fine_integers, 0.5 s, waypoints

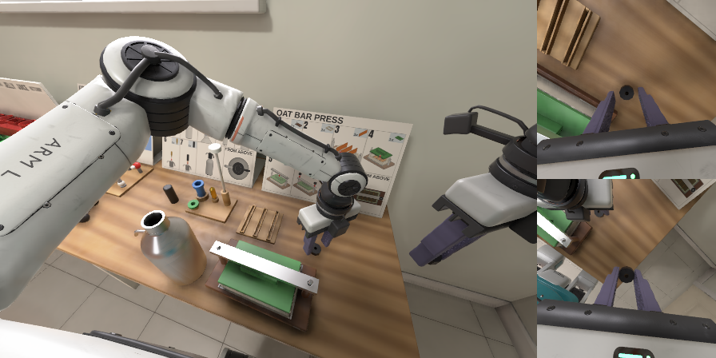R 340 -219 207, 0 0 -100, 45 -90 0, 30. L 408 -62 37, 0 0 -100, 57 -82 0, 48. Base. Head 12 43. Camera 151 17 502, 72 15 -68, 21 -98 0
33962,-21944,20690,30572,7196,27,3050,40806,-6170,3650,-29938,-9440,-59,4773,0,0,0,2118,7504

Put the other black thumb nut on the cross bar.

33991,-21913,20702,30567,7164,29,1944,40843,-6196,1582,-29931,-9507,-65,4773,2,0,0,2120,7504
